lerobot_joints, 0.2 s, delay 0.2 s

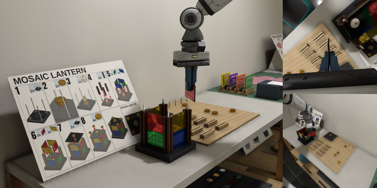R joints -18 26 101 -1 52 60, 561 165 185, 1 -1 -100, 67 75 0, 3. Torso joints 544. Camera 119 1107 423, 55 -80 -24, -83 -56 -2
{"j1.pos": -18.4, "j2.pos": 26.4, "j3.pos": 101.5, "j4.pos": -0.6, "j5.pos": 51.9, "j6.pos": 60.5, "grip.pos": 3, "t1.pos": 543.6}

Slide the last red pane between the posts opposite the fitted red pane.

{"j1.pos": -25.1, "j2.pos": 29.2, "j3.pos": 92.4, "j4.pos": -0.4, "j5.pos": 58.3, "j6.pos": 37.0, "grip.pos": 0, "t1.pos": 543.6}
